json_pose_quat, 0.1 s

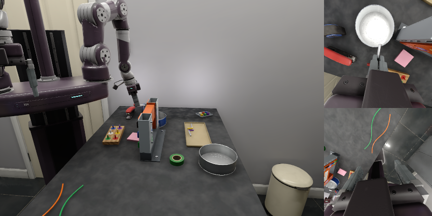R 330 -112 370, 0 0 -100, 0 -100 0, 94. L -16 412 142, 11 20 -97, 90 -45 1, 7. Base. Camera 927 -55 501, -77 53 -35, 57 82 -1
{"right": {"position": [0.330, -0.112, 0.370], "rotation": [0.001, 1.000, 0.000, 0.000], "gripper": 0.094}, "left": {"position": [-0.016, 0.412, 0.142], "rotation": [0.058, -0.844, -0.523, -0.102], "gripper": 0.007}, "base": [0.000, 0.000, 0.000]}

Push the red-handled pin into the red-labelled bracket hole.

{"right": {"position": [0.331, -0.111, 0.369]}, "left": {"position": [0.018, 0.388, 0.116], "rotation": [0.057, -0.882, -0.455, -0.113], "gripper": 0.000}}
